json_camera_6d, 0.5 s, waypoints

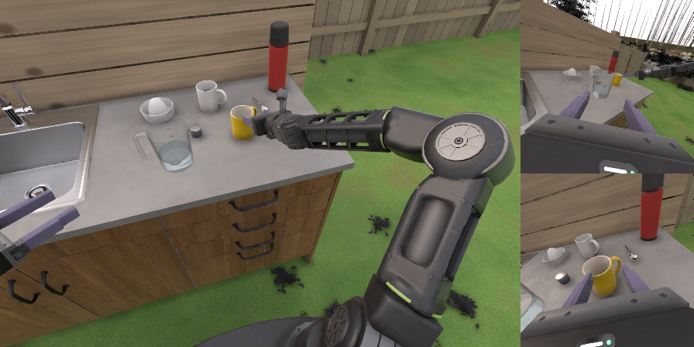R -13 -185 856, -38 -33 86, 91 -29 29, 63. L -420 67 551, 50 -52 69, 86 37 -35, 74. Camera 630, 0 -66 -75
{"right": {"position": [-0.013, -0.185, 0.856], "rotation": [-0.157, -0.898, -0.411, 0.912, -0.292, 0.287], "gripper": 0.063}, "left": {"position": [-0.420, 0.067, 0.551], "rotation": [0.079, -0.770, -0.633, 0.860, 0.374, -0.347], "gripper": 0.074}}

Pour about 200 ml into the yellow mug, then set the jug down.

{"right": {"position": [0.021, -0.201, 0.877], "rotation": [-0.228, -0.825, -0.518, 0.739, -0.493, 0.459], "gripper": 0.026}, "left": {"position": [-0.419, 0.065, 0.553], "rotation": [0.082, -0.770, -0.632, 0.860, 0.375, -0.346], "gripper": 0.032}}
